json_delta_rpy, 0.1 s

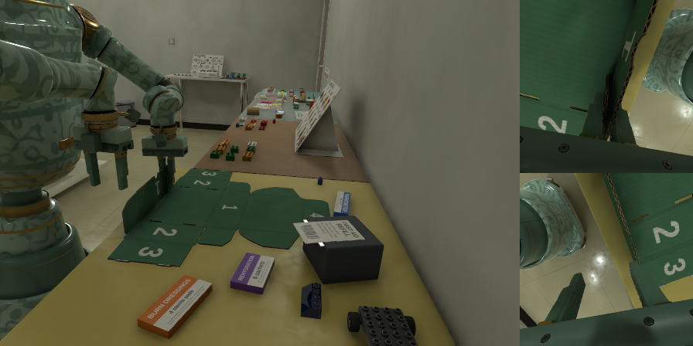R 333 -142 887, 3 -1 -100, 98 -18 3, 60. L 387 71 818, 4 1 -100, -100 -2 -4, 10. Base. Camera 717 -823 1176, -8 94 -33, 99 10 5

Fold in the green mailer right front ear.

{"right": {"position": {"x": -4.7, "y": -3.3, "z": -12.2}, "rotation": {"roll": -0.1, "pitch": 0.0, "yaw": 2.7}}, "left": {"grip": 0.00}}
